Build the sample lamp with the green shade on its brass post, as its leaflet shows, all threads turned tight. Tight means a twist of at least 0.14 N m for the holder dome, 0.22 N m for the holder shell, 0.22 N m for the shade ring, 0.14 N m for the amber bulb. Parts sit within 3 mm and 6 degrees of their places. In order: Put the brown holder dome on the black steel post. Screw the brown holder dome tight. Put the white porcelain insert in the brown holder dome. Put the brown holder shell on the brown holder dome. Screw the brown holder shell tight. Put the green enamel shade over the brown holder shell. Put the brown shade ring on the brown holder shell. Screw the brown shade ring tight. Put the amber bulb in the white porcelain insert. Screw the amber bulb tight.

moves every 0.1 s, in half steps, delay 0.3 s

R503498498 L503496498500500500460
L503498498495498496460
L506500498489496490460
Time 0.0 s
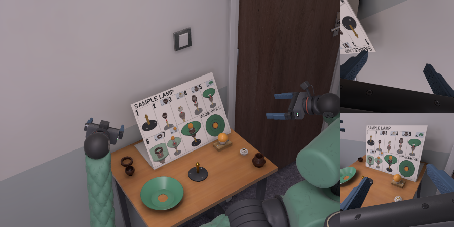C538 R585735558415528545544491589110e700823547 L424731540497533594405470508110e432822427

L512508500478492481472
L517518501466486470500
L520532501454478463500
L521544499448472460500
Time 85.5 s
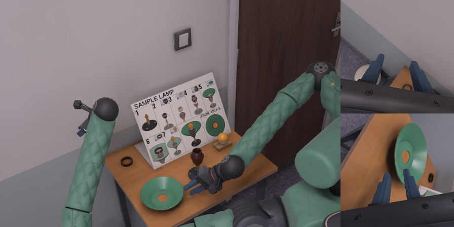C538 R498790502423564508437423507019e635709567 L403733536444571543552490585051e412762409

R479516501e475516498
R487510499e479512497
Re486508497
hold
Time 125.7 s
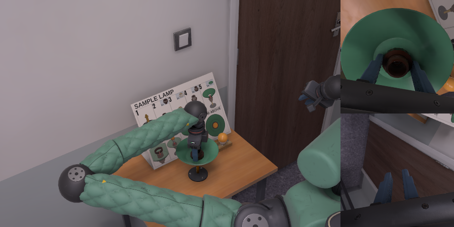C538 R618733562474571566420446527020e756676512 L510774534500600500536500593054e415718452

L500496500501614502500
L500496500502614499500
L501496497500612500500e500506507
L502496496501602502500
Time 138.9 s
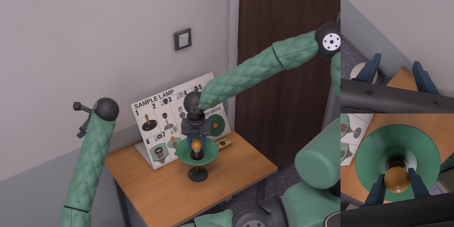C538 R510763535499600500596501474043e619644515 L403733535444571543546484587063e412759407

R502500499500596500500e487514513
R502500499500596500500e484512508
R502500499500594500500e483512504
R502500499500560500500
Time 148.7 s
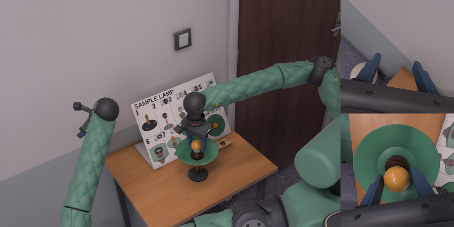C538 R510764535500600500415500553054e633702564 L403733536444571543546484587063e412759407

hold
hold
hold
R503498498500502500460
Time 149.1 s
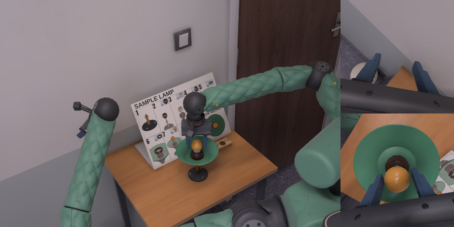C538 R510764535500600500400500505054e633708566 L403733536444571543546484587063e412759407

R502498499500500500460
R502498499500500500460
R501498497500500500490
R502498496501526502490
R503498498501570502490e492478491
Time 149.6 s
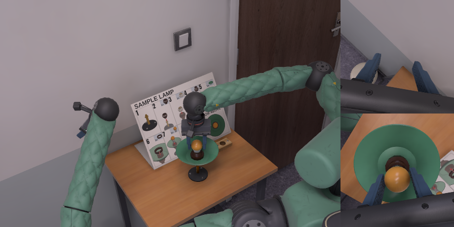C538 R510764535500600500400500506043e633708566 L403733536444571543546484587063e412759407

R502498499500602500500
R502498499500616500500
R503498498500614500500
R503498498502612499500e489456479
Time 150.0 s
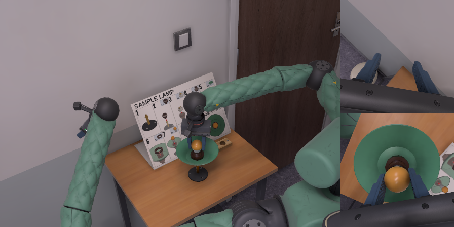C538 R510764535500600500404500528043e633706565 L403733536444571543546484587063e412759407

R502498499502616499500
R501498497502616499500
R502498499500614500500
R502498499500616500500e486450471
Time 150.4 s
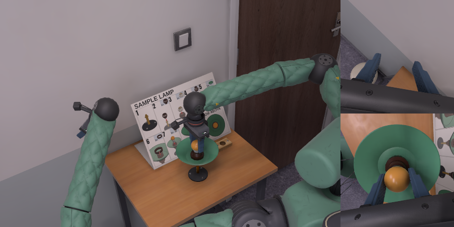C538 R510764535500600500458500591043e633696562 L403733536444571543546485587063e412759407

R502498499502618499500
R502498499502622499500
R502498499502622499500
R502498499502620499500
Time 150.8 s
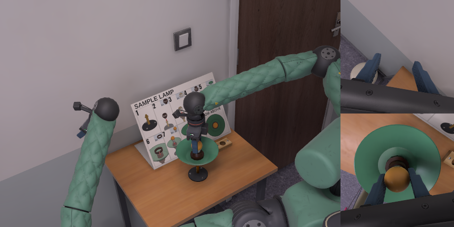C538 R510764535500600499540501592043e633685557 L403733536444571543546485587063e412759407

R502498499502620499500e472442449
R502498499502618499500
R502498499502622499500
R502498499502620499500
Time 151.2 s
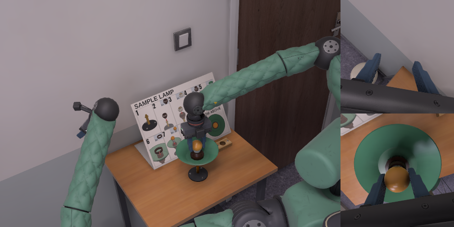C538 R510765534500600499597501525043e631672548 L403733536444571543546484587063e412759407

R502498499501620497500
R503498498499620498500
R503498498500612500500
R503498498500566500500
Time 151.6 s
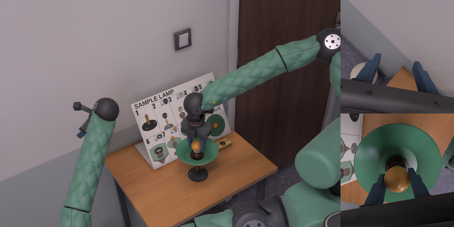C538 R510765535499600500581500441043e627658535 L403733536444571543546484587063e412759407

hold
hold
R503498498500500500500
hold
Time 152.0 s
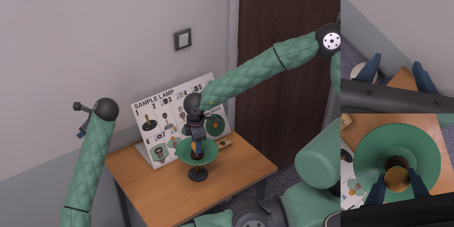C538 R510765535500600500521500402043e621648522 L403733535444571543546484587063e412759407

hold
R502498499499500498510
hold
R503498498500500500500
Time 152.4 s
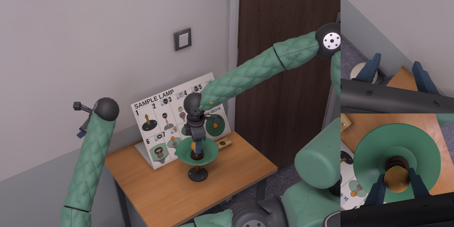C538 R510765535499600500520500402043e621648522 L403733536444571543546485587063e412759407

hold
R502496499500490500500
R502496499500448500500
R503498498500408500500
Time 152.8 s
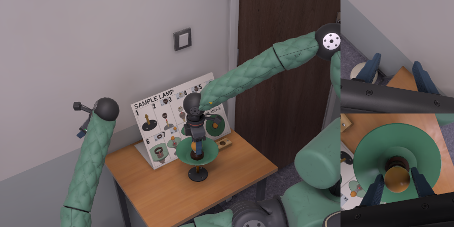C538 R510765535500600500520500402053e621648522 L403733536444571543546484587063e412759407

R504498499500392500500
R502496499500390500500
R501496497500388500500
R501498497500390500500
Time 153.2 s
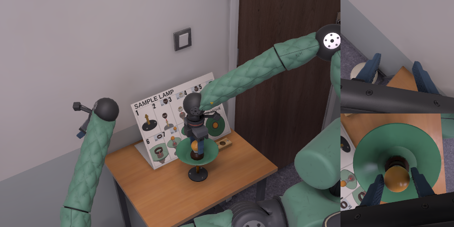C538 R510765534500600500553500415053e624653529 L403733535444571543546484587063e412759407

R502498496500388500500
R503498498500386500500e503568553
R502496499498388501500
R502496499498388501500
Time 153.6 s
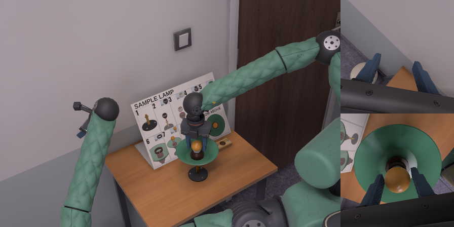C538 R510765535500600500598500480053e629666542 L403733536444571543546484587063e412759407

R503498498500388500500
R503498498501386502500e495562532
R502498496501388502500
R503498498500390500500
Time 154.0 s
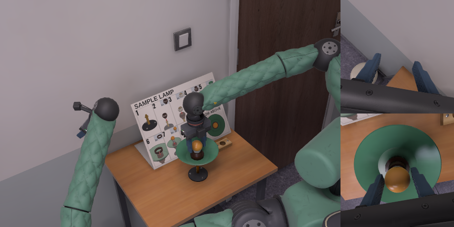C538 R510765535500600499580500560053e632679553 L403733536444571543546484587063e412759407

R502498499500388500500
R502498499500386500500
R502496499500388500500e488552518
R502496496500386500500
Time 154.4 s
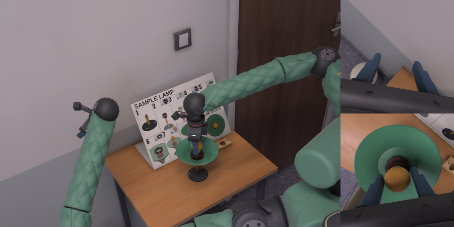C538 R510765534500600500510500599053e633690559 L403733535444571543546484587063e412759407

R502498496500388500500
R503498498500388500500
R502498499500388500500e486544512
R502498499500398500500
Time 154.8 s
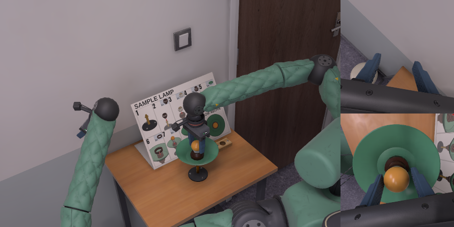C538 R510765535500600500433500574053e633701564 L403733536444571543546484587063e412759407

R502496496500436500500
hold
hold
R502498499500500500460
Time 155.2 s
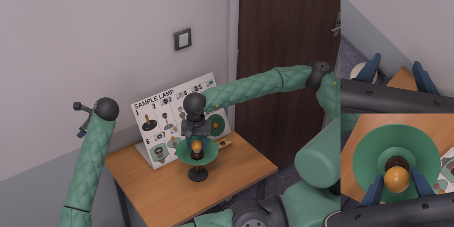C538 R510765535500600500400500503053e633709566 L403733536444571543546484587063e412759407

R502498499500500500460
R502498499500500500460
hold
R502496499500500500490
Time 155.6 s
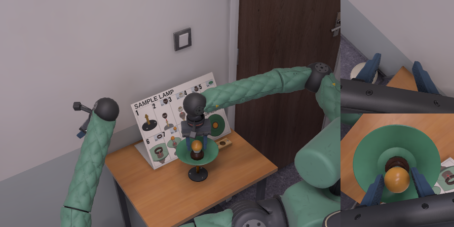C538 R510765535500600500400500493053e632710567 L403733536444571543546484587063e412759407

R502496499500530500490
R502496499500576500490
R502496499502606499500
R502496499502618499500e492458484
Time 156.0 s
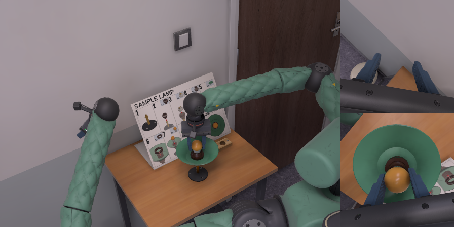C538 R510765535500600500400500496043e632710567 L403733536444571543546484587063e412759407

R502496499500616500500
R502496499500616500500
R502496499500618500500
R502496499500616500500e487454477
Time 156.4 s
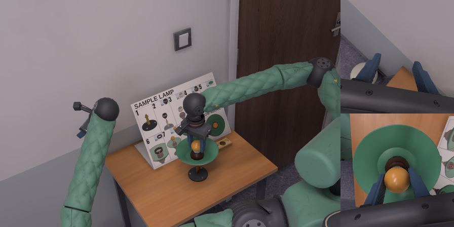C538 R510765535500600500425500566043e633703565 L403733536444571543546484587063e412759407

R503496498500618500500
R503496498502614499500
R502496499500618500500
R502498499500616500500e484452468
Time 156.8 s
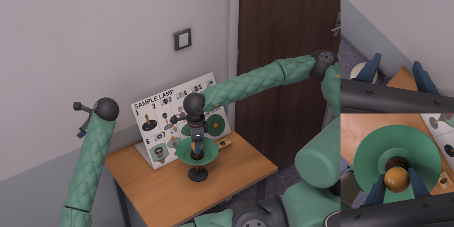C538 R510765535500600500501500600043e633693561 L403733536444571543546484587063e412759407

R503498498500614500500
R503496498502616499500
R502496499502616499500
R502498499502614499500
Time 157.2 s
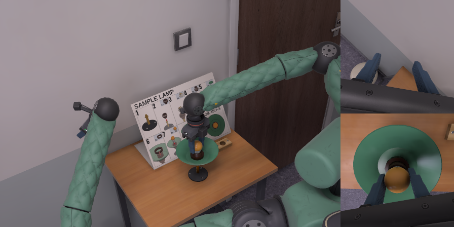C538 R510765535500600499577500564043e632682555 L403733536444571543546485587063e412759407

R503498498500616500500e469444449
R503498498500616500500
R502498499500618500500
R502498499501618497500
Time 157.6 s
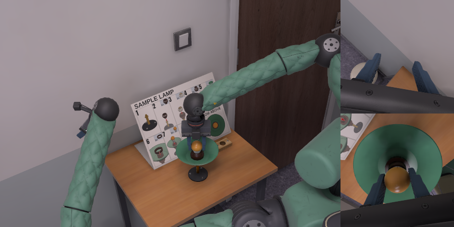C538 R510765535500600500599500485043e630669545 L403733536444571543546484587063e412759407

R502496499500592500490
R502496499500546500460
R503496501500512500490
R504496499500504500490
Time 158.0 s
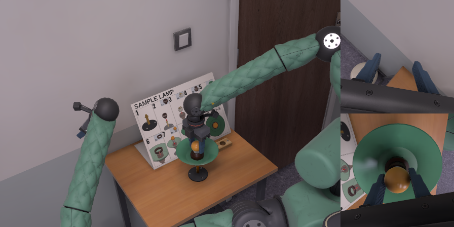C538 R510766535500600500556500417045e625656532 L403733535444571543546484587063e412759407

R504496499500502500490
R504496499500502500500
hold
hold
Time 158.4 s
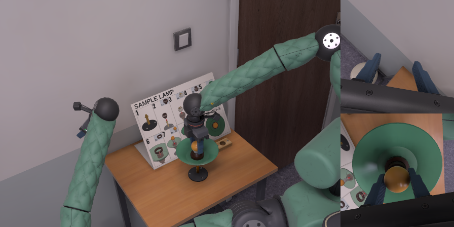C538 R510766535500600500547500412043e624653529 L403733536444571543546484587063e412759407

R504496499500502500510
hold
hold
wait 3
R501484497500500500540
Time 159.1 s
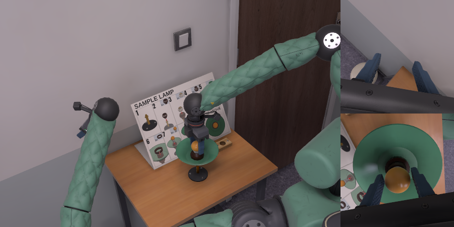C538 R510766535500600500546500411053e624653529 L403733536444571543546484587063e412759407

R503468498501498502540
R508444495503494505536
R517426489507486510500
R533416481517470522500
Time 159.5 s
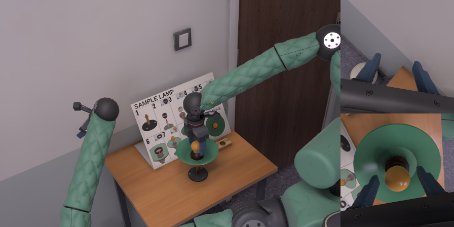C538 R510764535500600500546500411085e624653529 L403733536444571543546484587063e412759407

R549418473528456532500
R562426464538444537500
R566436459547440539500
R566450459552442535500
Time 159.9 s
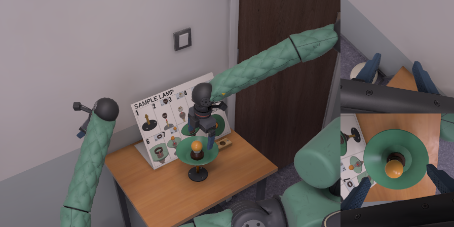C538 R515749532487599508559514421110e636645525 L403733536444571543546484587063e412759407

R560464461551448531500e580442410
R544478469540464521500e545458423
R530488480527478511500e524480460
R514494493513488506500e507496493
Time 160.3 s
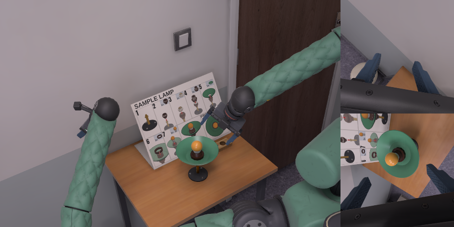C538 R528737524454584529576554463110e663631511 L403733535444571543546484587063e412759407

R507496500504496502500e497504507
Re489504509
R502498496
hold
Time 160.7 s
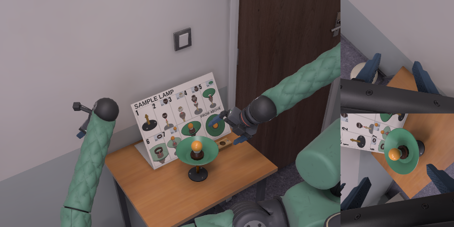C538 R533735520442574534575565485110e671625499 L403733536444571543546484587063e412759407

hold
hold
hold
hold
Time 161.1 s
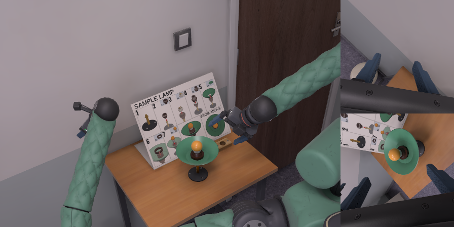C538 R534735520443574534575565485110e672625499 L403733536444571543546484587063e412759407

hold
hold
hold
hold
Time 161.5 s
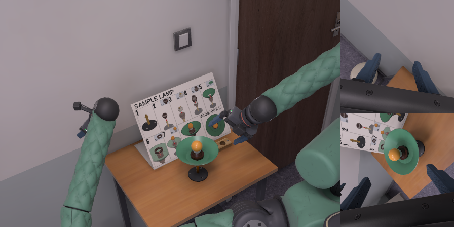C538 R534735521443574534575565485110e672625499 L403733536444571543546484587063e412759407

hold
hold
hold
hold
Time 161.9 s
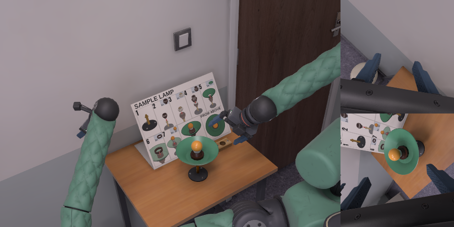C538 R533735520443574534575565485110e672625499 L403733536444571543546484587063e412759407

done
